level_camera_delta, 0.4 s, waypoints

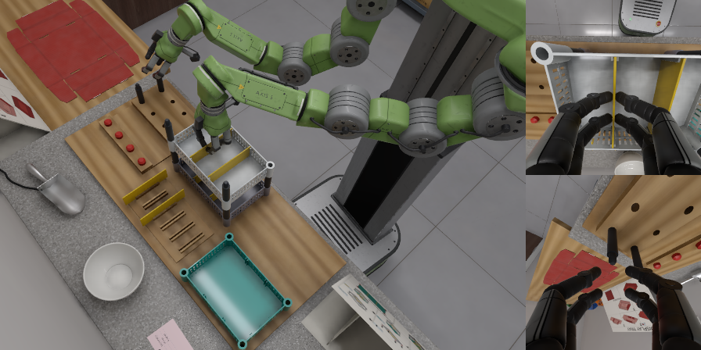R -267 1031 925, -57 82 5, -9 0 -100, 33, tips 18 -24 147, 18 25 147, -18 25 147, -18 -25 147. L -72 1009 641, -5 100 -5, 66 0 -75, 2, tips 18 9 145, 18 -8 146, -18 -8 146, -18 9 146. Base. Camera 1184, 6 88 48, 100 -6 0

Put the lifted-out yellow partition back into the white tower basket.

R500503500500500500495t500503500i500496500m500497500r500504499 L500500500500500500512t500505501i500494501m500494501r500506501
